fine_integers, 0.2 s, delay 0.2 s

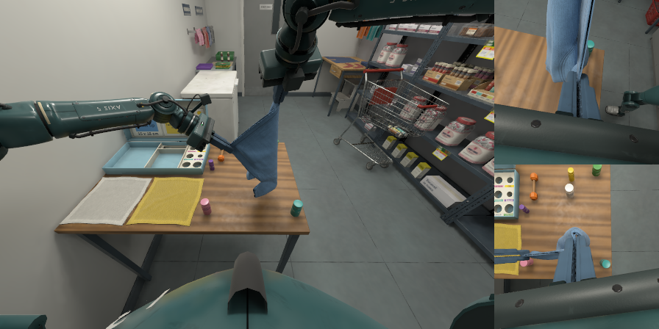R 541 -79 456, 56 2 -83, 19 -98 10, 2. L 531 57 303, 4 -78 -63, -100 -1 -4, 3. Base. Head 0 42. Camera 113 0 608, 74 0 -67, 0 -100 0
54133,-7944,45565,29512,3215,8994,226,53126,5681,30274,16923,-17121,8548,299,0,0,0,17,7321

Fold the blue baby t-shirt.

54672,-9095,45272,30001,2410,8234,0,53712,8679,34625,18092,-18335,7486,553,17,-1,0,21,7322
